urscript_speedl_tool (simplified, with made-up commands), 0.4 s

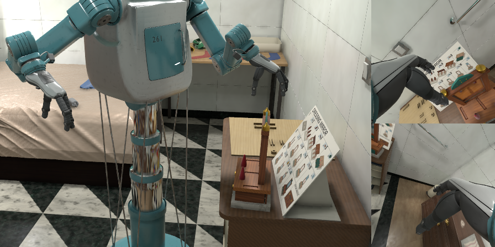R -352 437 1097, 0 100 1, 77 1 -64, 96, tips 15 -12 123, 21 106 124, 4 106 125. L 297 451 1420, 7 100 -5, -98 8 16, 85, tips 15 3 125, 24 -98 126, 7 -97 126. Base. Camera 832, 1 38 93, 100 -1 0

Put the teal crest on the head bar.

right: speedl(in_tool([0.000, 0.000, 0.000, 0.00, 0.00, 0.00]), a=5)
right: rq_move(0)
right: set_thumb([0.000, 0.000, 0.000])
right: set_index([0.000, 0.000, 0.000])
right: set_middle([0.000, 0.000, 0.000])
left: speedl(in_tool([-0.154, -0.004, -0.022, 0.00, 0.00, 0.00]), a=5)
left: rq_move(0)
left: set_thumb([0.000, 0.007, -0.002])
left: set_index([-0.001, -0.007, -0.001])
left: set_middle([0.000, -0.008, 0.000])
set_base([0.000, 0.000, 0.000])
